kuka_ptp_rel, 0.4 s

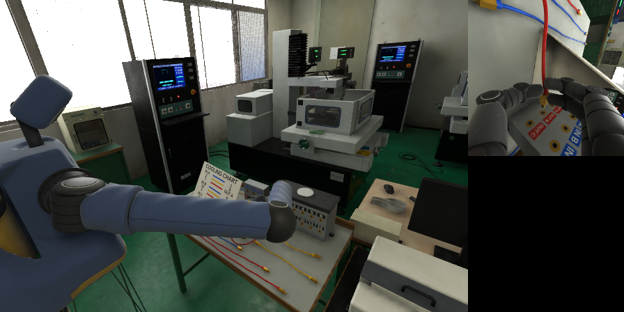R joints 75 50 -96 82 -42 36 37, 836 -221 949, -1 78 -62, -3 62 78, 3, tips 0 -16 160, 15 6 159, -15 13 160. Torso joints 836. Base. Camera -15 -938 1787, 67 63 -40, 66 -74 -7

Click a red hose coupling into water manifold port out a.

PTP_REL {A1 -1.93, A2 -7.07, A3 1.30, A4 -5.53, A5 3.01, A6 -1.91, A7 3.32}
GRIP(0.0)
